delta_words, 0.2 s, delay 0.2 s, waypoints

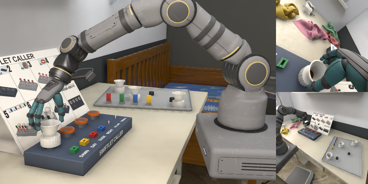R -239 283 779, 0 100 1, -63 1 -78, 66, tips 13 0 104, 20 79 106, 6 79 105. Base. Camera 395, 0 24 97, 100 -1 0

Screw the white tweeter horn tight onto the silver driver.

R right 1 down 1 away 3 tipnear 1 ccw 32 close 7t500505500i500497500m500495500 B500500500
